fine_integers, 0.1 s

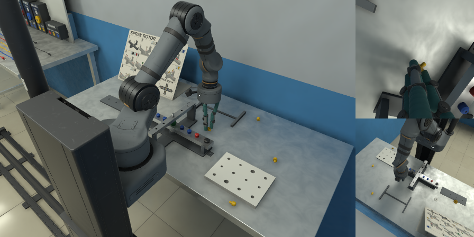R 509 4 35, -7 -7 -99, -35 -93 9, 18. Base. Camera -276 -479 777, 61 51 -61, 64 -77 -1
50870,375,3531,30089,-5519,-903,1830,0,0,0

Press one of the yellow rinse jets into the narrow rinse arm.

49714,1132,5615,31161,-4053,-2638,856,-2,-8,-2
